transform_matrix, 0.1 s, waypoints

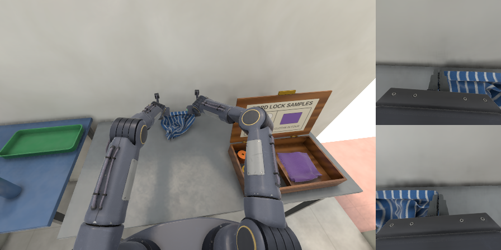R 778 -152 874, 62 4 -78, 6 -100 0, 3. L 796 53 869, 67 -4 -74, -5 -100 0, 2. Base. Head -8 47. Camera 54 -12 1545, 67 -9 -73, -14 -99 0
right matrix: 0.781 0.063 0.622 0.778 0.051 -0.998 0.036 -0.152 0.623 0.004 -0.783 0.874; gripper: 0.003
left matrix: 0.742 -0.054 0.668 0.796 -0.041 -0.999 -0.035 0.053 0.669 -0.001 -0.743 0.869; gripper: 0.002
base: 0.000 0.000 0.000
head: -0.138 0.821

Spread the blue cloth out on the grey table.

right matrix: 0.785 0.094 0.612 0.742 0.073 -0.996 0.059 -0.146 0.615 -0.002 -0.789 0.939; gripper: 0.000
left matrix: 0.733 -0.072 0.677 0.750 -0.053 -0.997 -0.049 0.060 0.678 0.000 -0.735 0.936
base: 0.000 0.001 0.000
head: -0.141 0.821
